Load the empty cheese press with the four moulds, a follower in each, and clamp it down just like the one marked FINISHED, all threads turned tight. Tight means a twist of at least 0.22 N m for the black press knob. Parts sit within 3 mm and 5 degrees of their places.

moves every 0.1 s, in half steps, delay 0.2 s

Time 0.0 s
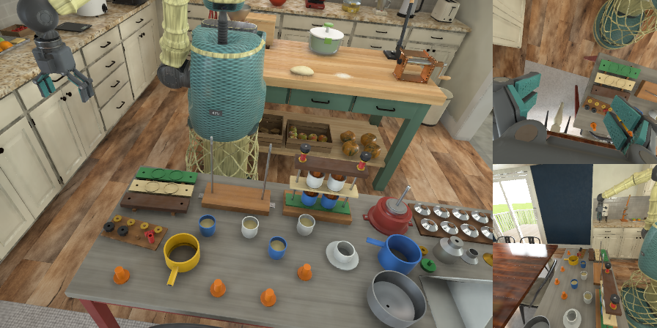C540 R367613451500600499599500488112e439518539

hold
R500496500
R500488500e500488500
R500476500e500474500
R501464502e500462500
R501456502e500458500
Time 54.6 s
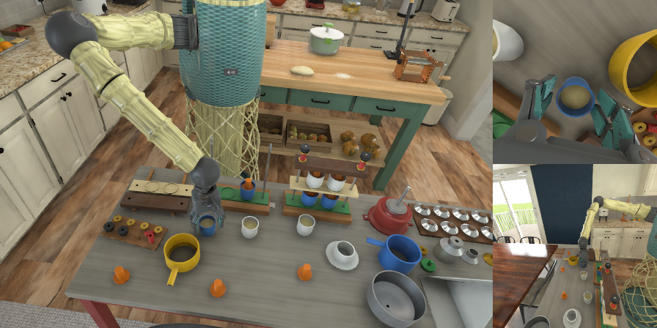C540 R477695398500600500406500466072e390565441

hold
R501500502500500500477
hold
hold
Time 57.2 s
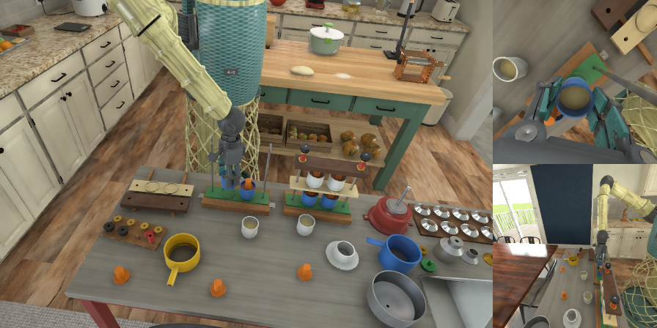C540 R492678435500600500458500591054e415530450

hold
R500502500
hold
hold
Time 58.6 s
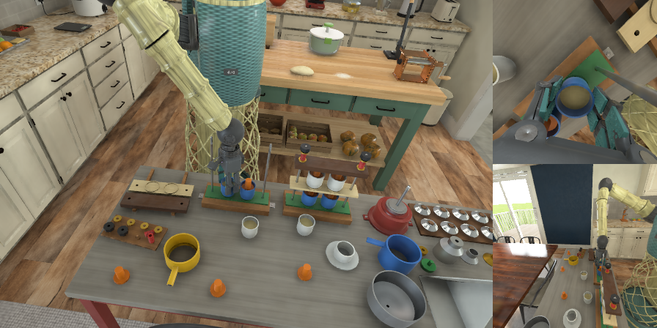C540 R492685435500600500458500591054e419533448

hold
hold
hold
hold
R500486500
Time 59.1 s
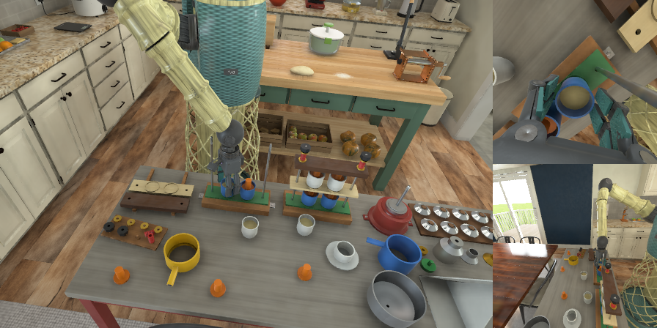C540 R492686435500600500459500591066e419534448

R502470499e476488508
R505450496
R507440487
R513436462
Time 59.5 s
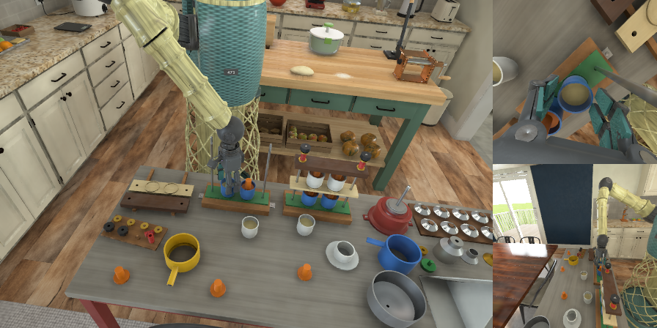C540 R492680435500600500459500591066e416531450

R512438437500502500500
R492448418500504500500e453508501
R467460406500506500474
R444474406
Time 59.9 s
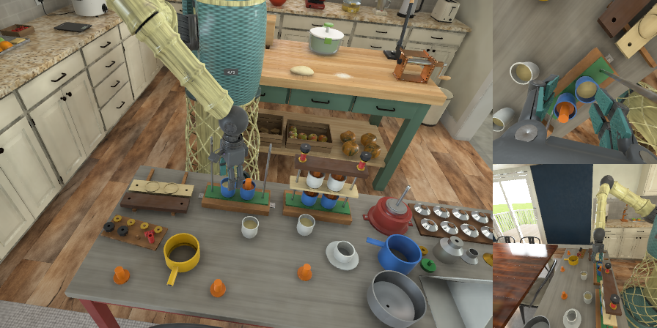C540 R493667423500600500460500592066e409529452

R430484410500504500500
R422490414499506498500e436524502
R416494416500506500500e436528502
R410500421498506501500e441528503
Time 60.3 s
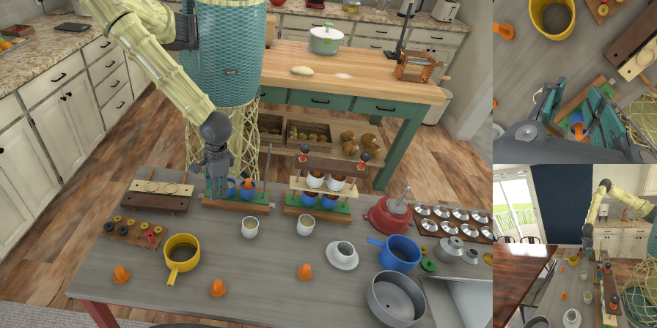C540 R479663403500600501463500593040e396534452

R410504423498506501500
R411506425498506501500
R409508426498506501500
R408512427498506501500e457536500
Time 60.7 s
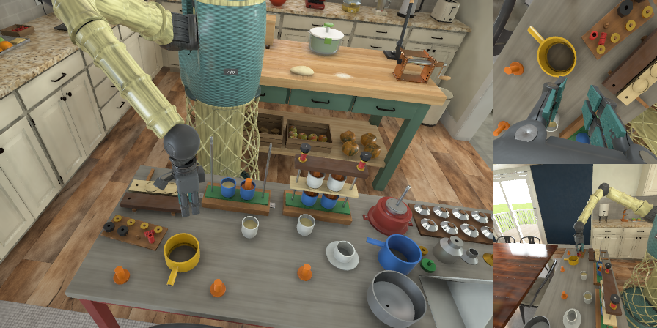C540 R460663387500600501467499595040e384540453

R408516427498506501500e459542499
R408524427500506500500
R410528431498506501500
R417536436498504501500
